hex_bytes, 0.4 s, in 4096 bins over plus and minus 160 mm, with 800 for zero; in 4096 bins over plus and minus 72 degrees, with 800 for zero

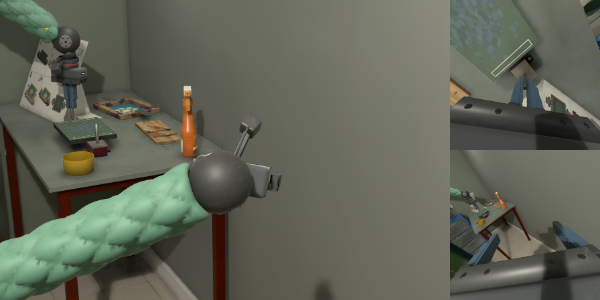R 24 396 1085, 16 27 95, 97 13 -20, 110. L -499 553 2155, 0 100 0, -89 0 45, 9. Base. Camera 639, 0 31 95, 100 1 0

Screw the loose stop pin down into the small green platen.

8008008008008008000008068018027F6805BF6FFF800800800
